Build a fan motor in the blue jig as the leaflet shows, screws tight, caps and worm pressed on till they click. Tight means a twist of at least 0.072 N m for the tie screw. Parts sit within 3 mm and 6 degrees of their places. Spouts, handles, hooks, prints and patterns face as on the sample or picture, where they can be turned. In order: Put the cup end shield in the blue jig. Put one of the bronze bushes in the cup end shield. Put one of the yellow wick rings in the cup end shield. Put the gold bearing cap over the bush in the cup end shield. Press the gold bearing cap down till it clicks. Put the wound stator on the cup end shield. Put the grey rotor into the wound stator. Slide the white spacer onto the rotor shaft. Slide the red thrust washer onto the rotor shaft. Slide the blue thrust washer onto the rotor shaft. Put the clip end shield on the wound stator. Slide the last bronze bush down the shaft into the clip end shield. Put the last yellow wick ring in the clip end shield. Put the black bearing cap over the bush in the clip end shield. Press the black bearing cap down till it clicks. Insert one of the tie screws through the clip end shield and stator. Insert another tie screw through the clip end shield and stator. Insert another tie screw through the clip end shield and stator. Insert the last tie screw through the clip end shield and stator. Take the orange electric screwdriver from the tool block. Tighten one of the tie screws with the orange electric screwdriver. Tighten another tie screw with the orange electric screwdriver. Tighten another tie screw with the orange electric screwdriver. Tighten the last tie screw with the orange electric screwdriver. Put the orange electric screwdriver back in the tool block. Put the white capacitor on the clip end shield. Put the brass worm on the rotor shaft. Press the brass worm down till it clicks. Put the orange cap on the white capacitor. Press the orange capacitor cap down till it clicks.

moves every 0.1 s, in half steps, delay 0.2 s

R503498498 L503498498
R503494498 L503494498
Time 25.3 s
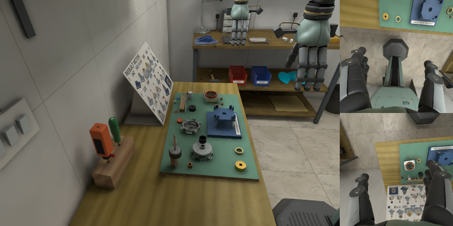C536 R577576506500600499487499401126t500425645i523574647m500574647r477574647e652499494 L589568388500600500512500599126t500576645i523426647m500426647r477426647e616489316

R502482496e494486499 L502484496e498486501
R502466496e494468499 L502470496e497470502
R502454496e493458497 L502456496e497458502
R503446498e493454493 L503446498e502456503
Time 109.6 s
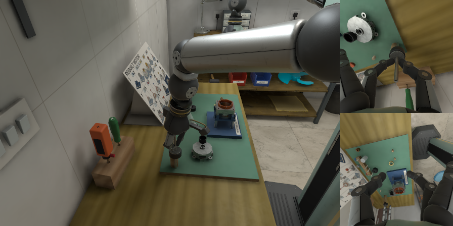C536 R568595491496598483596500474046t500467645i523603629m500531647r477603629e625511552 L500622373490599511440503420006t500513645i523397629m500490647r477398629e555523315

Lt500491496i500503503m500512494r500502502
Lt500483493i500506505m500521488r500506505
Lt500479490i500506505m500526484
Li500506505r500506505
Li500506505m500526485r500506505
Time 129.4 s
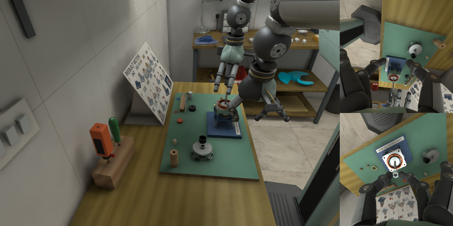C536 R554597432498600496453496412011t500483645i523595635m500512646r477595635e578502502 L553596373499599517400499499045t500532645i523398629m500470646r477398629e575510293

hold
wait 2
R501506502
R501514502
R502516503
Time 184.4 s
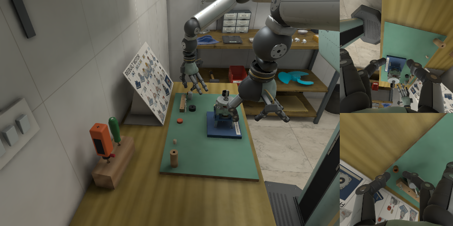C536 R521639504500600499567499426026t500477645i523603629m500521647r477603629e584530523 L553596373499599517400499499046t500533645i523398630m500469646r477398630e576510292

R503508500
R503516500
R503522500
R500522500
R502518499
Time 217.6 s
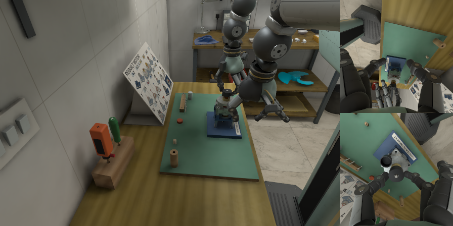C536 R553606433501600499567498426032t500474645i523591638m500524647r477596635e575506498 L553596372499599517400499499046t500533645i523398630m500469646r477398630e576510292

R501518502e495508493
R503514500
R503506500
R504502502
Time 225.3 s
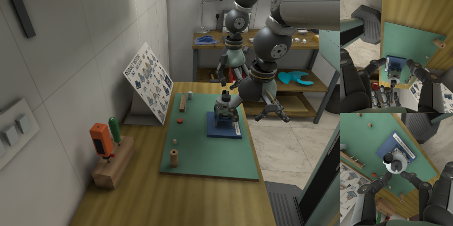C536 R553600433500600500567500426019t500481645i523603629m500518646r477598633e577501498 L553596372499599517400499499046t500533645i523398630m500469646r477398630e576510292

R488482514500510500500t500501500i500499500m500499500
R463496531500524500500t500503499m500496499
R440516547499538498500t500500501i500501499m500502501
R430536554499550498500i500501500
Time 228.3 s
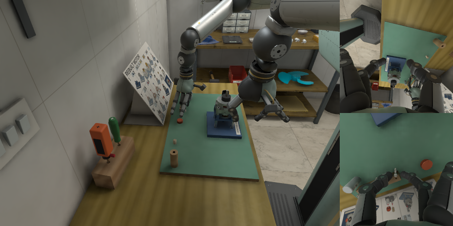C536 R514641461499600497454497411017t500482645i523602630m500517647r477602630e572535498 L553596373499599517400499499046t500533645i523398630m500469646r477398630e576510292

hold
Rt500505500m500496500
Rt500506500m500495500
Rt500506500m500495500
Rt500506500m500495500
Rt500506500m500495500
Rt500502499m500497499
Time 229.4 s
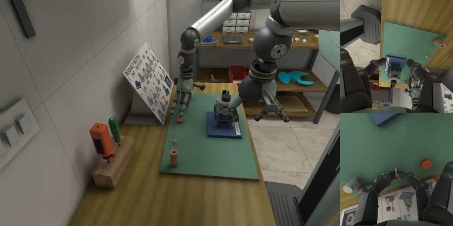C536 R514641461499600497454497411006t500488645i523602630m500512647r477602630e572535499 L553596373499599517400499499046t500533645i523398630m500469646r477398630e576510292

hold
R504494502i500499501r500498501
R504488502
R501490502
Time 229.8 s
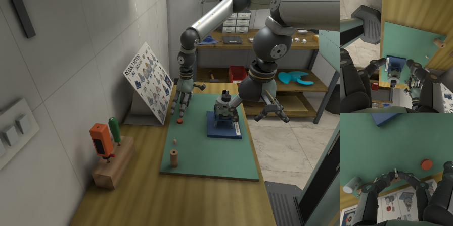C536 R514641461499600497454497411006t500488645i523600631m500512647r477600631e572535499 L553596373499599517400499499046t500533645i523398630m500469646r477398630e576510292

hold
R503498500
hold
hold
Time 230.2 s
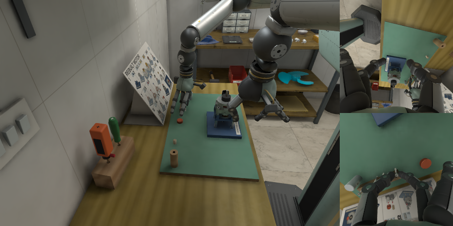C536 R514640461499600497454497411006t500488645i523599632m500512647r477598632e572534499 L553596373499599517400499499046t500533645i523398630m500469646r477398630e576510292

R507488507500502503500
R514476510
R525458512500504500500
R539440510499506498500
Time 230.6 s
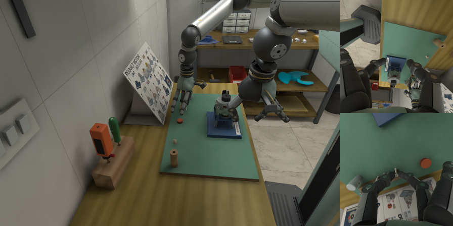C536 R515637462498600497453496412006t500488645i523599632m500512647r477598632e573533502 L553596373499599517400499499046t500533645i523398630m500469646r477398630e576510292

R554422501497508500500e524452552
R569410490498512501500e529446551
R576408476498514501500e527452542
R580412464496514501500e524438524
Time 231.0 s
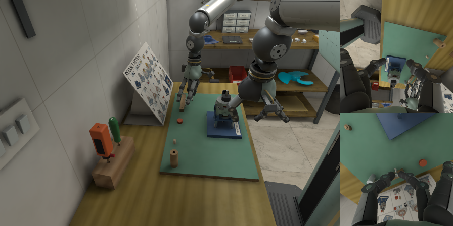C536 R526621462497600496447495415006t500488645i523599632m500512647r477598632e578523513 L553596373499599517400499499046t500533645i523398630m500469646r477398630e576510292

R583420454496516501500e520436511
R584428446497518500500e515434497
R582436435496518498500e508444487
R581448428496516498500e498462472
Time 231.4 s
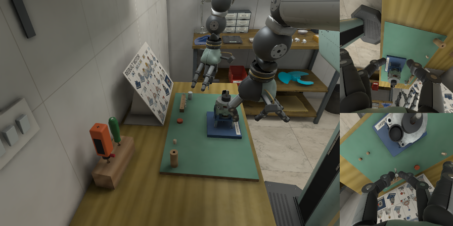C536 R543603452495600494438492422006t500488645i523599632m500512647r477598632e583509517 L553596373499599517400499499046t500533645i523398630m500469646r477398630e576510292

R574474421497514500500e483484458
R563500416498512501500
R540530425498510501500
R517550441497508500500
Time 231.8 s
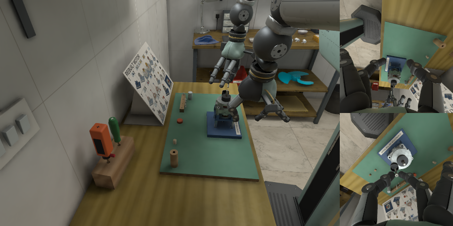C536 R559597435493600493430490430006t500488645i523599632m500512647r477598632e580504508 L553596373499599517400499499046t500533645i523398630m500469646r477398630e576510292

R501550463497506500500
R498540480
R500526493
R502518499
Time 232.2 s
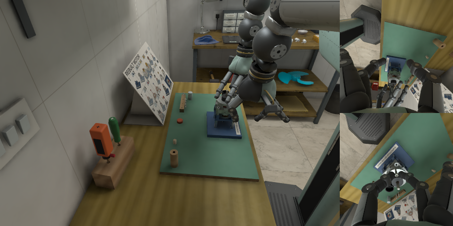C536 R560607425493600493426490433006t500488645i523599632m500512647r477598632e574511499 L553596372499599517400499499046t500533645i523398630m500469646r477398630e576510293

hold
hold
R501498502
hold
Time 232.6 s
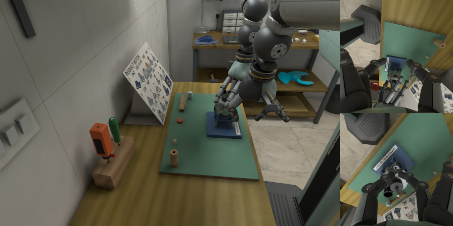C536 R560610425493599492426490433006t500488645i523599632m500512647r477598632e574513499 L553596373499599517400499499046t500533645i523398630m500469646r477398630e576510292

hold
hold
hold
R503504500500500503500
R501508502
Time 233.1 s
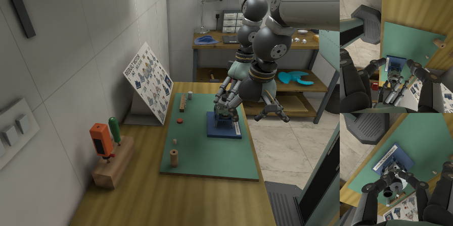C536 R560610425493599492426490433006t500488645i523599632m500512647r477598632e574513499 L553596373499599517400499499046t500533645i523398630m500469646r477398630e576510292

R502508503
R502506503e500500500
R504506502
R503504500
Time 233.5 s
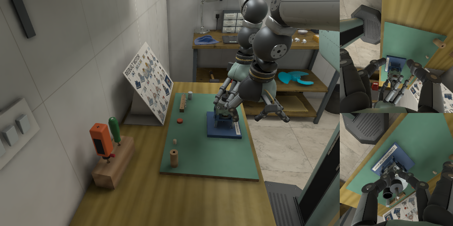C536 R560612425492599492427489433006t500488645i523599632m500512647r477598632e574513499 L553596373499599517400499499046t500533645i523398630m500469646r477398630e576510292

hold
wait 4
Rt500501500m500499500
Rt500499500m500499500
Rm500501500
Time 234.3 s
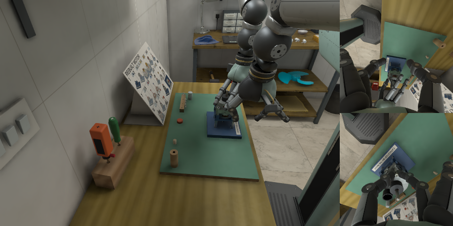C536 R560613425492599492427489433006t500488645i523599632m500512647r477598632e573514498 L553596373499599517400499499046t500533645i523398630m500469646r477398630e576510292

Rt500499500
Rt500499500m500502500
Rt500498500
Rt500496500m500503500r500501500
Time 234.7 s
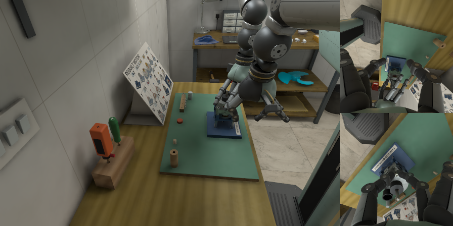C536 R560613425492599492427489433008t500487645i523599632m500513647r477598632e573514498 L553596373499599517400499499046t500533645i523398630m500469646r477398630e576510292

Ri500502498r500503498
Ri500503498m500501499r500503498
Ri500503497r500503498
R504496502t500500499
R504488502i500501499r500501499
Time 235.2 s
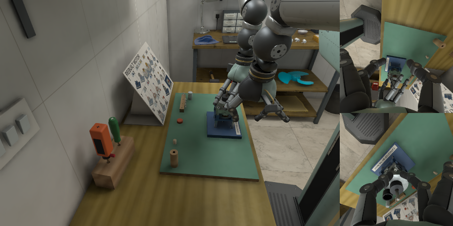C536 R560613425492599492427489433014t500483646i523601631m500515647r477601631e573514498 L553596373499599517400499499046t500533645i523398630m500469646r477398630e576510292

R501476502
R501462502
R502454503r500503497
R503454500r500503497
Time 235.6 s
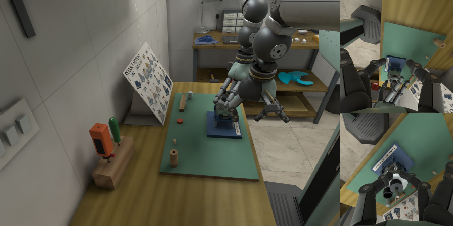C536 R560609425492599492427489433014t500483645i523602629m500515646r477600631e574511499 L553596373499599517400499499046t500533645i523398630m500469646r477398630e576510292

R503462500r500503497
R501474502
R502488503
Rr500503498
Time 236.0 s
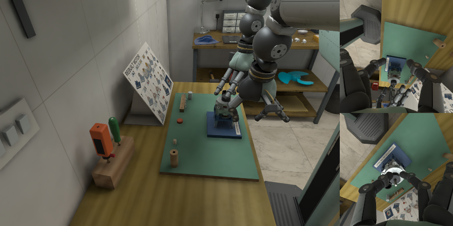C536 R560600425492599492427489433014t500483645i523602629m500515646r477599632e576506500 L553596373499599517400499499046t500533645i523398630m500469646r477398630e576510292

R503498500
Rr500504496
Rr500502498
hold
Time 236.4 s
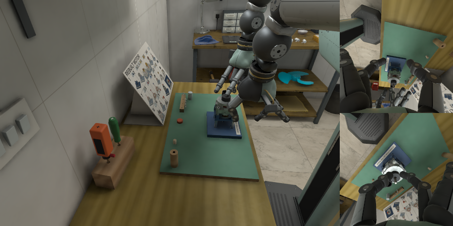C536 R560599425492599492427489433014t500483645i523602629m500515646r477601631e576506500 L553596373499599517400499499046t500533645i523398630m500469646r477398630e576510292

hold
R495488511t500498500m500501500
R483482522500502500500e510486517
R461494545500504500500e514494530
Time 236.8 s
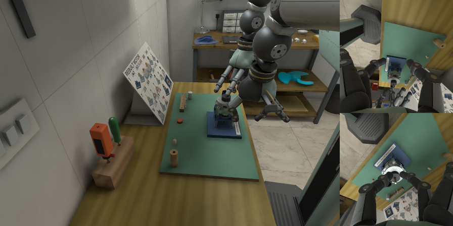C536 R559598426492599492427489433014t500483645i523602629m500515646r477603629e576506501 L553596373499599517400499499046t500533645i523398630m500469646r477398630e576510292

R436514569502506499500m500501500e513510540
R427532583502508496500e509524537
R422544587503508498500e505530531
R422554584503510498500e499534520
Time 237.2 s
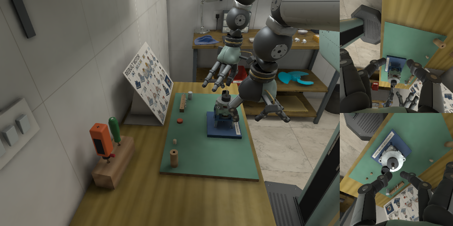C536 R547601439494600493423491436017t500482645i523602629m500516646r477603629e579507508 L553596373499599517400499499046t500533645i523398630m500469646r477398630e576510292

R426558582503510498500e495536511
R427562581503510498500e491538501
R431564576503510498500
R436568569504508499500
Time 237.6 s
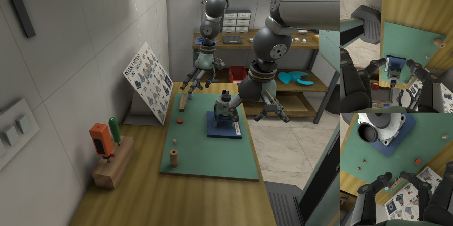C536 R529614457496600496419494442017t500482645i523602629m500516646r477603629e578514511 L553596373499599517400499499046t500533645i523398630m500469646r477398630e576510292

R446566562503506500500
R461558545501504502500
R478548528501504502500
R492534513
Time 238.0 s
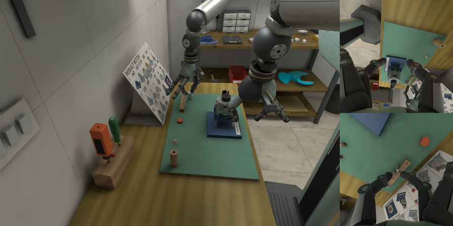C536 R516629470498600497416497446017t500482645i523602629m500516646r477603629e575524508 L553596373499599517400499499046t500533645i523398630m500469646r477398630e576510292

R498522504
R500508500500500500500
R503500500
hold
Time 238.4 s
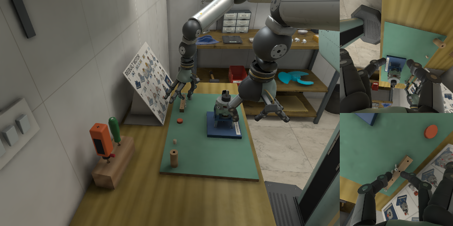C536 R515635472498600498415497447017t500482645i523602629m500516646r477603629e575528506 L553596373499599517400499499046t500533645i523398630m500469646r477398630e576510292

hold
hold
R503506500
R502516499
R502524499e492512486
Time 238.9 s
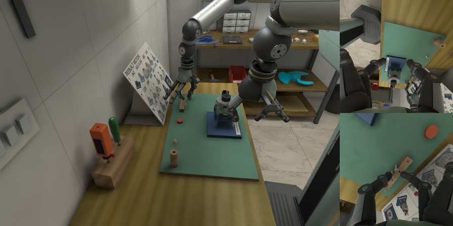C536 R515635472498600498415497447017t500482645i523602629m500516646r477603629e575529507 L553596373499599517400499499046t500533645i523398630m500469646r477398630e576510292

R503524500
R504518502
R503510500
R501504502
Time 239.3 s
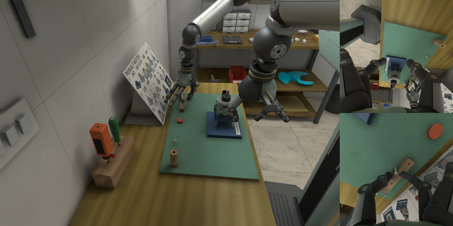C536 R515640471498600498415497447017t500482645i523602629m500516646r477603629e574531505 L553596373499599517400499499046t500533645i523398630m500469646r477398630e576510292

hold
hold
hold
hold
